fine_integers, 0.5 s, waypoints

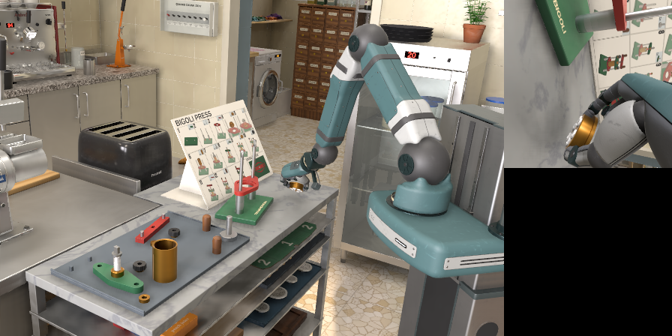R 156 -535 46, -38 -49 -78, 78 -62 0, 27, tips 15 17 124, 16 74 125, 6 45 63. Base. Camera 754 992 670, -26 -91 -33, -96 26 6
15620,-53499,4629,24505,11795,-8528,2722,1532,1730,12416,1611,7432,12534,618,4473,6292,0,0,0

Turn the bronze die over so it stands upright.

15568,-53693,5029,28528,9042,-5009,1192,1657,3874,12026,1746,5342,12013,618,4475,6282,19,0,7
